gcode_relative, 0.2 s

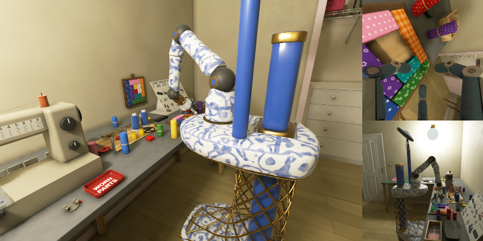R 372 -321 81, -11 -76 -63, -83 -28 49, 53, tips 0 -34 135, 30 17 136, -31 18 136. Base. Camera -179 728 437, 50 -80 -34, -86 -51 -4

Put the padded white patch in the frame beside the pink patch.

G91 G1 X0.8 Y2.2 Z1.5 A0.0 B0.0 C0.0 S53.8
M100 (thumb) 0.0 -1.0 0.4
